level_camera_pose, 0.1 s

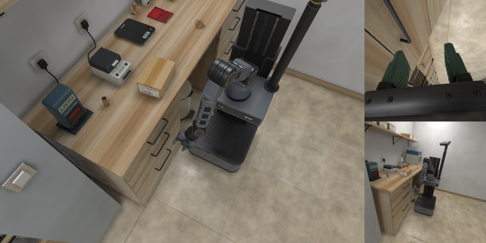R -14 1243 550, -55 82 -14, 79 46 -41, 56. Camera 1964, 0 87 49, 100 0 0
R496811387445582486579546459056

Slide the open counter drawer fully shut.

R500809386445582486579546459092
